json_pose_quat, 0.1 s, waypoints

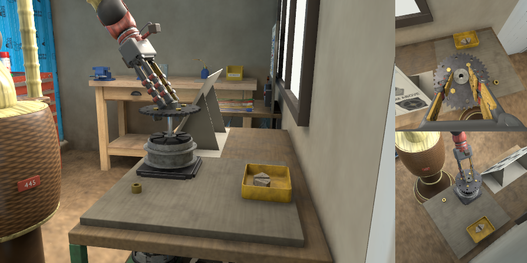R 472 259 221, 59 9 -80, 15 -99 0, 42. Base. Camera 1004 -463 353, -50 83 -25, 85 52 0
{"arm": {"position": [0.472, 0.259, 0.221], "rotation": [0.025, -0.947, -0.073, -0.311], "gripper": 0.042}, "base": [0.000, 0.000, 0.000]}

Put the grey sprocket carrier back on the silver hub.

{"arm": {"position": [0.470, 0.258, 0.219], "rotation": [0.025, -0.947, -0.073, -0.312], "gripper": 0.029}, "base": [0.001, 0.000, 0.000]}
